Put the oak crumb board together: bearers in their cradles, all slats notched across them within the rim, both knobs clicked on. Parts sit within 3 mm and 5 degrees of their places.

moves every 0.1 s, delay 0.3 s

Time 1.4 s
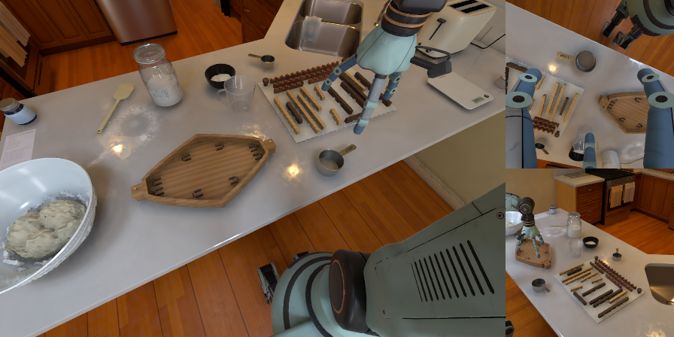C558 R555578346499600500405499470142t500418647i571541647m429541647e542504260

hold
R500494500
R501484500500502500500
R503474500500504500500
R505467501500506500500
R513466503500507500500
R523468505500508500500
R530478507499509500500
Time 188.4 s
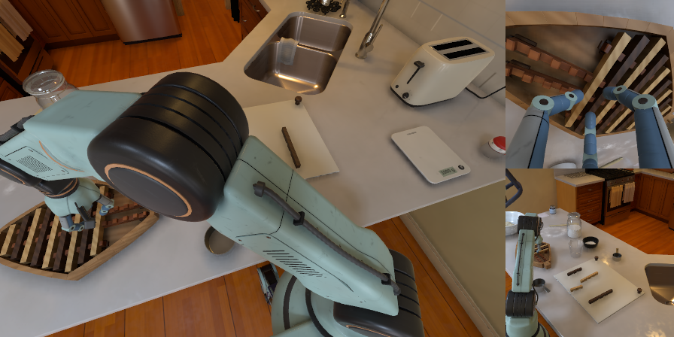C558 R392629298478597494406477475036t500481647i525516646m475516647e486532282

R558499527501500496500
R559500527501500496500
R558500527500500496500
R558500527500500496500
R558501527501500496500
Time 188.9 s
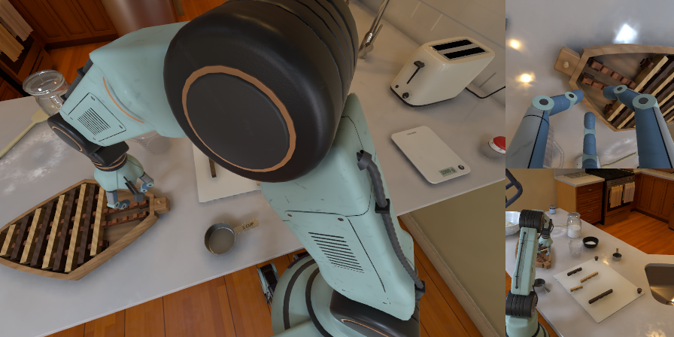C558 R421625312482598496405481475037t500481647i526516647m474515647e505520285

R559501528501501496500
R559500527501501496500
R558500527501500495500
R558501527501500495500
R558501528501500496500
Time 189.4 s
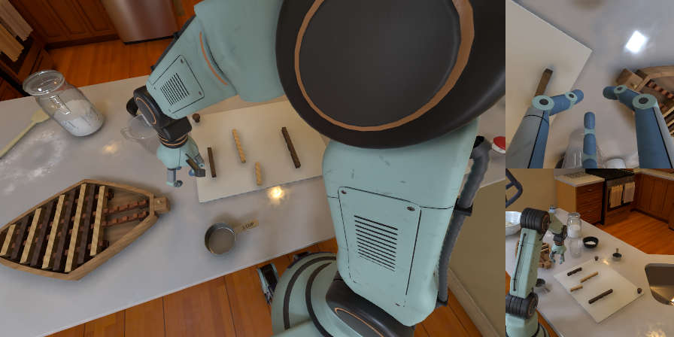C558 R453625327486599497404486475037t500481647i526516647m474515647e521513285

R559500528501500496500
R559500528501500496500
R559501528501500496500
R559501528501501496500
R558501527501501495500
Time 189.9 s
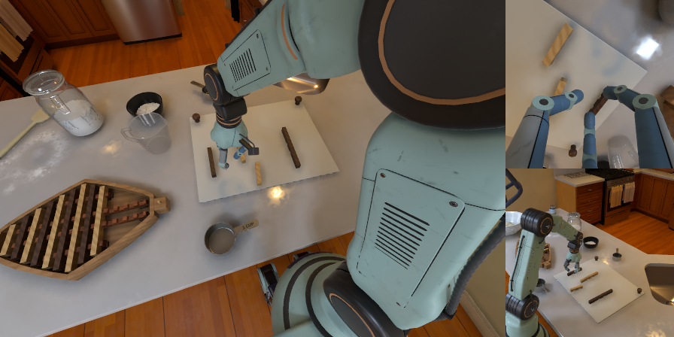C558 R484625342492600498403492475037t500481647i526516647m474515647e531511285

R557503527502500496500
R555506526501500497500
R548510523501500497500
R538514519
R522517512
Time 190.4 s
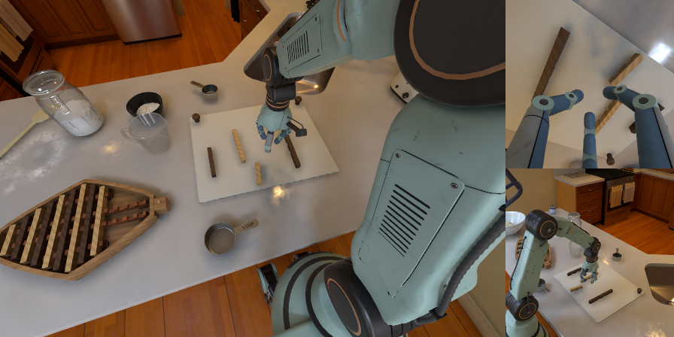C558 R515626357497600500403497476037t500481647i526516647m474515647e537512290

R510518505
R503512501
hold
hold
hold
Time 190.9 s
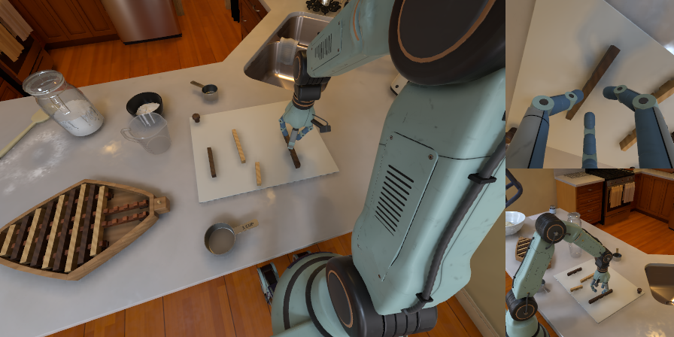C558 R529634364499600500403499476037t500481647i526516647m474515647e539515297

R498506502500501500500
R497511504500503500500
R498514503
R499515501
R499513500
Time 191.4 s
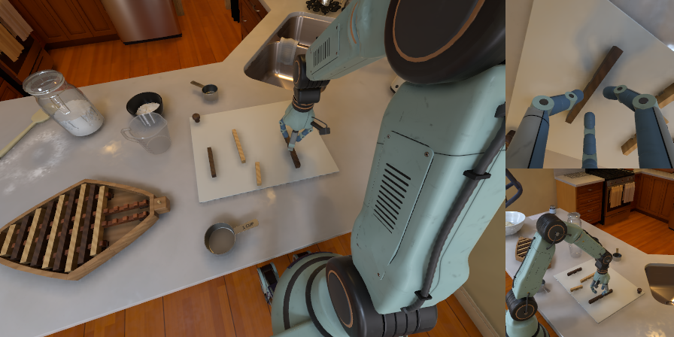C558 R529636364499600501403499477037t500481647i526516647m474515647e538516299

R500509500
R500505500
hold
hold
hold
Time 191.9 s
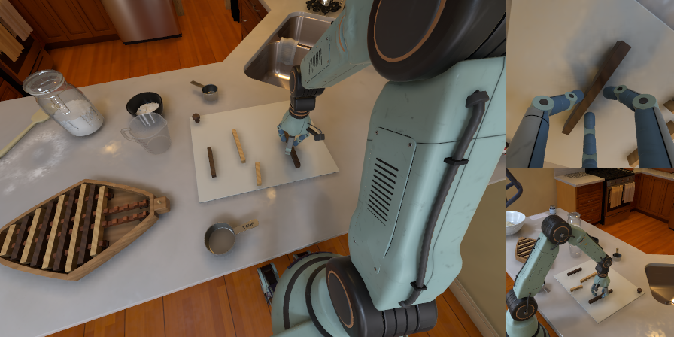C558 R529642365499600500402500478037t500481647i526516647m474515647e538518303

Rt500504501i497498501m504498501
hold
Rt500504501i497497500m504498500
Rt500506499i495497499m505498499
Rt500506499
Rt500507498i496497499m504498499
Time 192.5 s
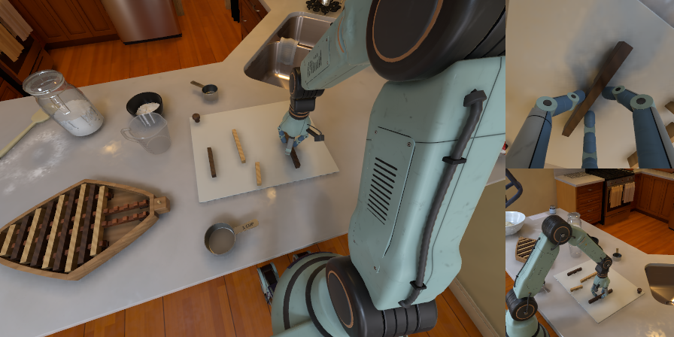C558 R529642365499600501402499478030t500485648i523514647m477513648e538518303

Rt500508497i496496499m504496498
Rt500509497m505494498
Rt500510496i497494499m504492498
Ri497493499m504491498
Rt500512494i497492498m504491497
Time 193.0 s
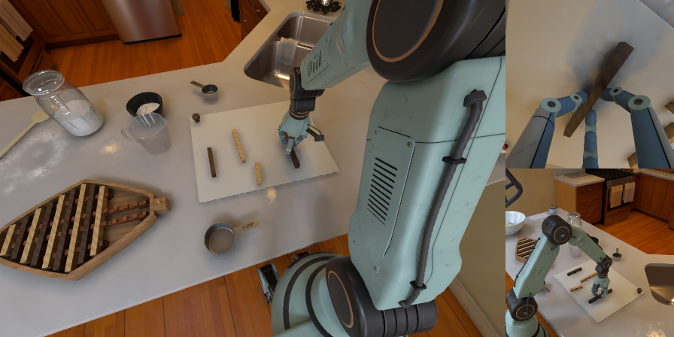C558 R529642365499600501402500478025t500488648i521513647m480514647e538518303

hold
R500498500
R500489500
R499478500
R492469496
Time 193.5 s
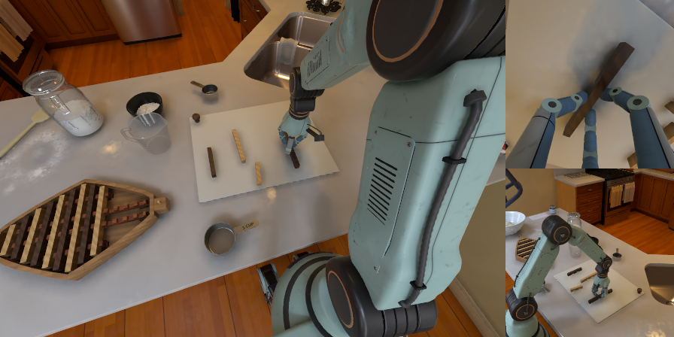C558 R529642365499600501402500478024t500488648i520513647m480513647e538518302

R481467491
R465474484
R452484477499500501500
R445491473
R444495473499499502500
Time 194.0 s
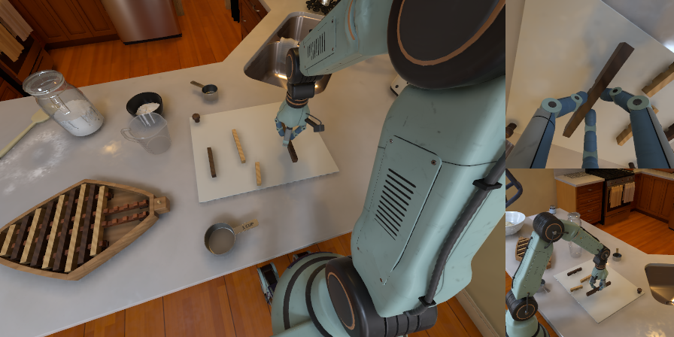C558 R517627360499600501402500478024t500488648i520513647m480513647e537513292

R443499473499499503500
R443500473499499504500
R443501474
R443501473499499503500
R443501473499499503500
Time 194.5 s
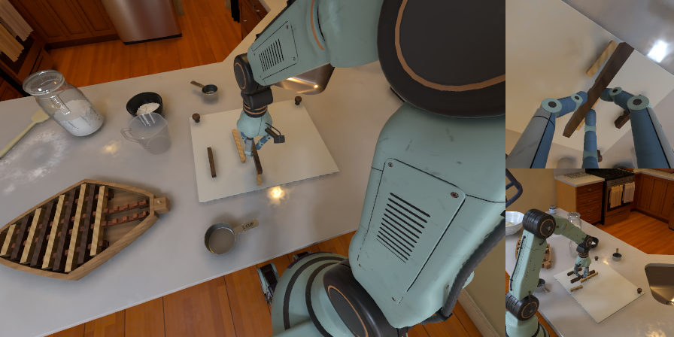C558 R490625346497600500403497477024t500488648i520513647m480513647e531511286

R443501473499499504500
R443501473
R443501473499500503500
R442500473498500504500
R442500473498499504500
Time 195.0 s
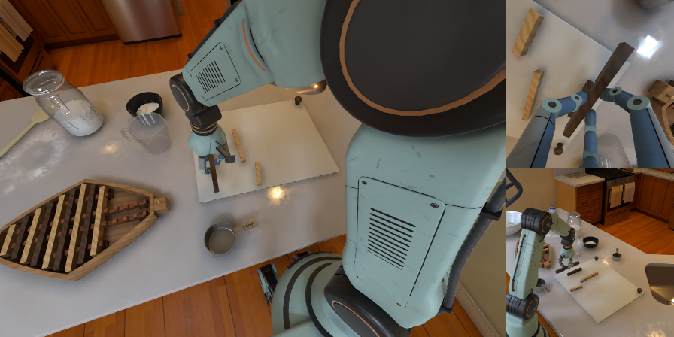C558 R456625329493600499403493476024t500488648i520513647m480513647e520514286

R443501473499499503500
R443502474499499503500
R443502474499499503500
R443502473499499503500
R444503474
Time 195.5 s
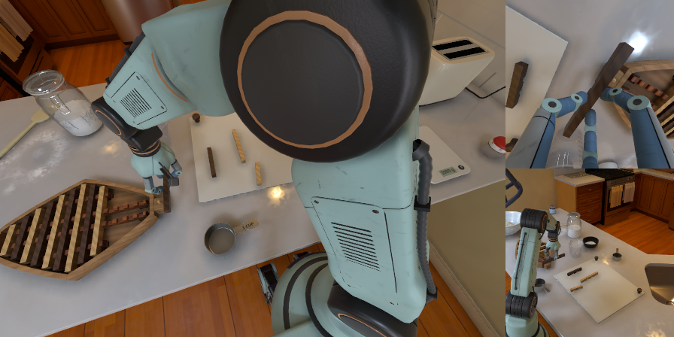C558 R428625315489599497404488475024t500488648i520513647m480513647e505520285

R446505475500500503500
R453509478
R463512483
R478515490
R492517497
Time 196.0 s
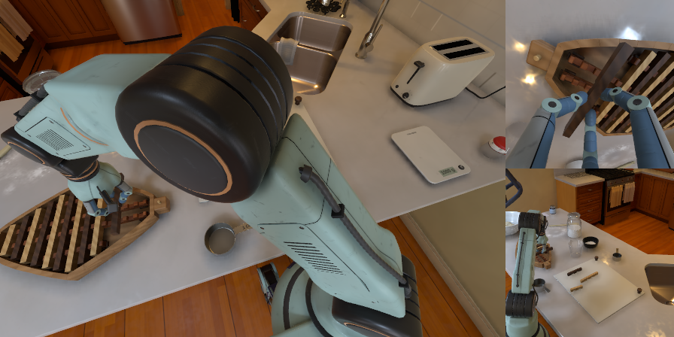C558 R400627301486599496404485474024t500488648i520513647m480513647e487532282

R499512500
hold
hold
hold
R500501499499499501500
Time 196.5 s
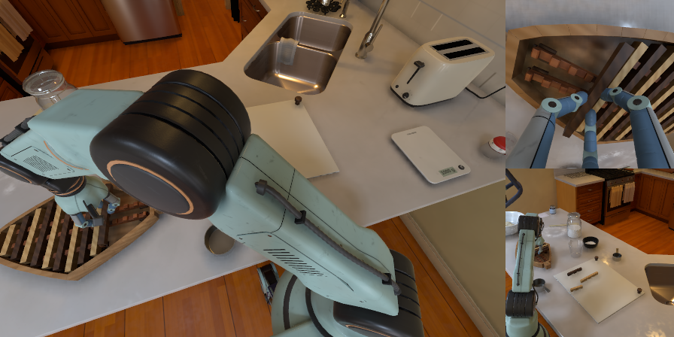C558 R394633298485599496405485474024t500488648i520513647m480513647e481537281

R500503499499499502500
R500505499498499502500
R500505499498499502500
R500506500
R500505500
R500505499
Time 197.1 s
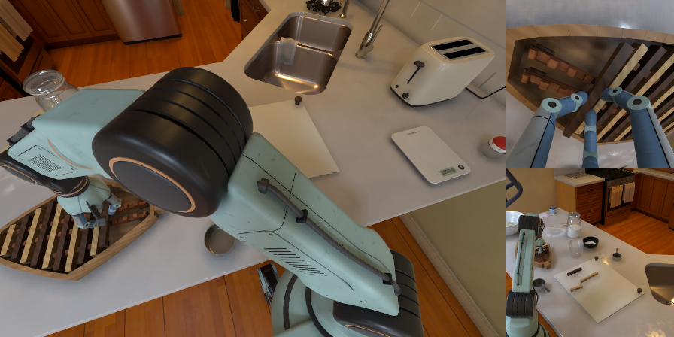C558 R394635298483598494405482473024t500488648i520513647m480513647e482536282

R500504499
R500502500
R500501500
R500501500
hold
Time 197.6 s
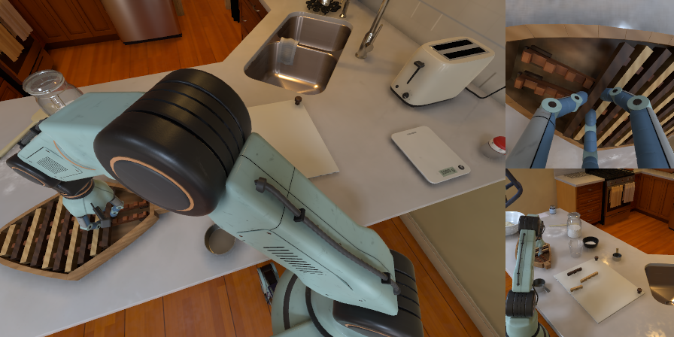C558 R394637297482598493406481473024t500488648i520513647m480513647e481537282

hold
Rt500496499i504502500m497502499
hold
Rt500496499
Rt500496499i504502500m495502500
Rt500494500i501501500m497502501
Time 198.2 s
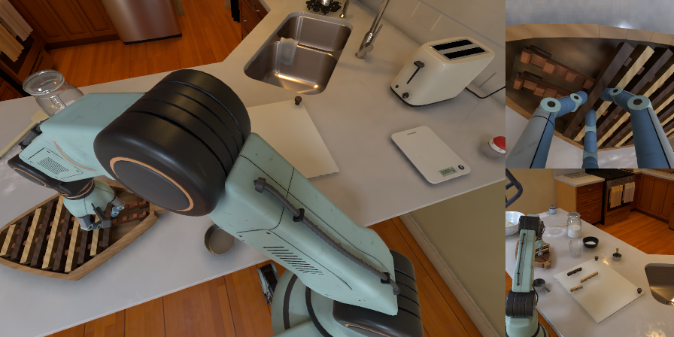C558 R394638297482598493406481473028t500485647i522514647m479514646e481537282

Rt500495501m498501501
Ri499499500
Ri499499500
hold
hold
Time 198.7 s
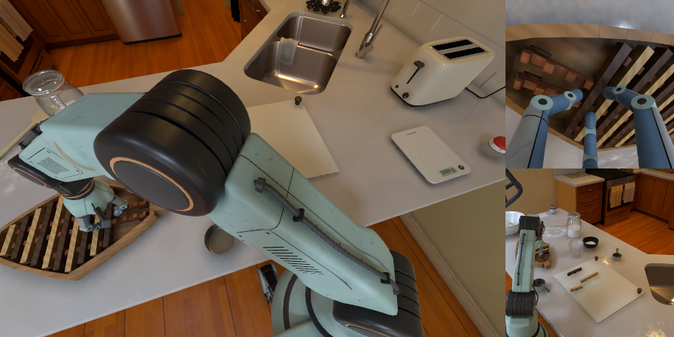C558 R394637297482598493406481473037t500478648i524515647m475516647e481537282

R500489500
R502478502
R512474509t500501500i501500500
R524476518500500499500t500502499m499499500
R536483527501500498500i502500500
R545490534501500497500
R549495536501500496500t500501500
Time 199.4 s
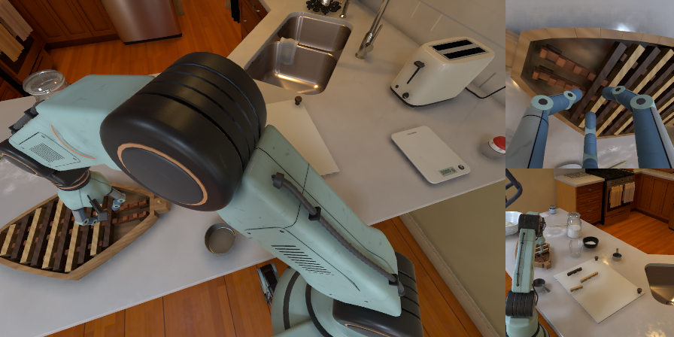C558 R399628301482598493406481473037t500479648i524515647m475516647e487531283

R550497537501500496500i501500499
R550499538501500496500
R550500538501500496500
R550500537502500495500
R550500537502499495500
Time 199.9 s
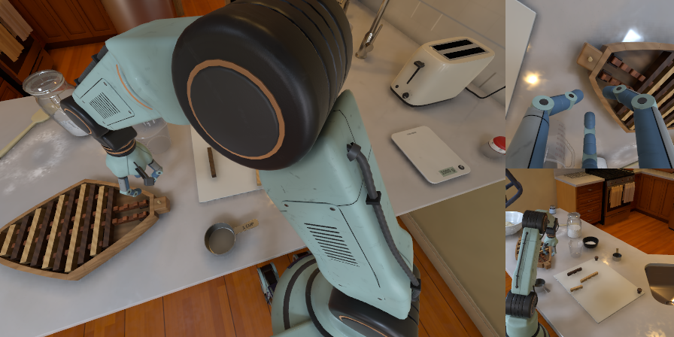C558 R425624321487599495405486473036t500481647i526515647m474515647e502523288

R549500537502499496500
R549501537501500496500
R550500538501500496500
R550502538502500496500
R548504536502500496500
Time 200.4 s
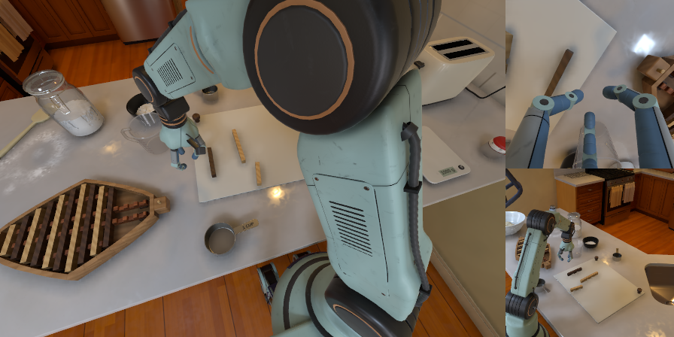C558 R452624342493600498404493472037t500481647i526515646m474515647e513520293

R545506534502500496500
R539509530
R530513523501500498500
R517517513
R507517505
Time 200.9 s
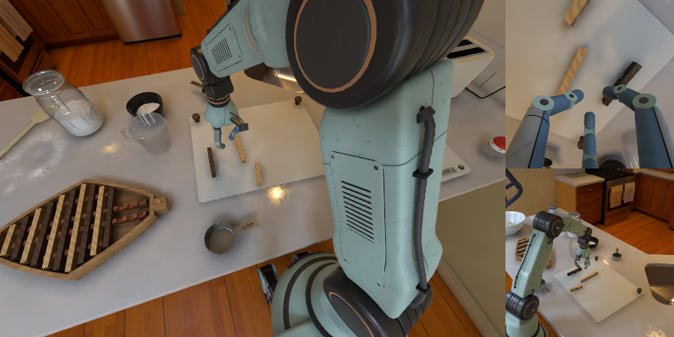C558 R477627361499600500404499472037t500481647i526515646m474515647e521520299

R502511502
hold
hold
hold
R500506499
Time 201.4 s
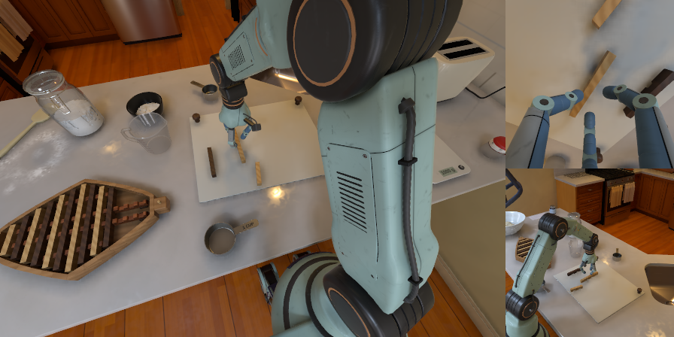C558 R482634365500600500404500472037t500481647i526515646m474515647e520523303

R499512499
R499515500
R500515500
R500513500
R500510500
R500506500
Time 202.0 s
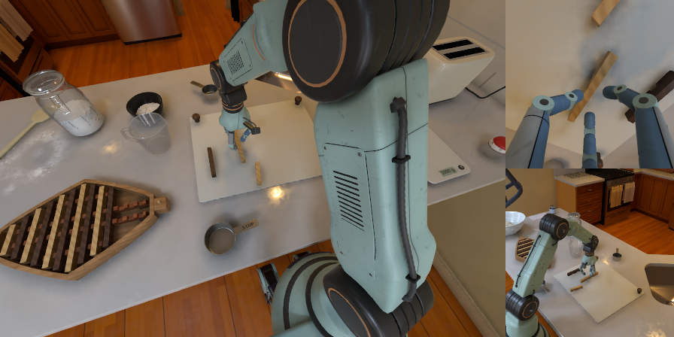C558 R481639365500600500404500472037t500481647i526515646m474515647e519525305

hold
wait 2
Rt500504501i497498501m504498500
hold
Rt500504501i496498501m504498500
Rt500506499i495498500m504498500
